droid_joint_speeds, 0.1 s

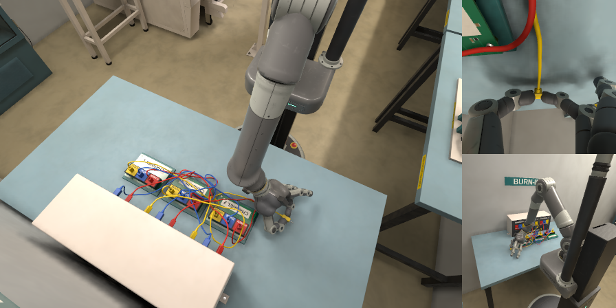R joints -15 37 -10 122 -91 -52 -36, 503 219 25, 1 61 -79, -99 14 9, 9, tips 0 -19 158, 30 108 169, 0 13 160, -30 108 169. Torso joints 775. Base. Camera 778 135 839, -44 -20 -87, -43 90 1

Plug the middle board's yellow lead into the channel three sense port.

[0.00, -0.06, -0.01, 0.03, -0.03, -0.01, 0.03, 1.00, 0.000, 0.000, 0.000, 0.000, 0.000, 0.000, 0.000, -0.014, -0.008, 0.000, 0.000, 0.000, 0.001, 0.000, 0.000, 0.00]
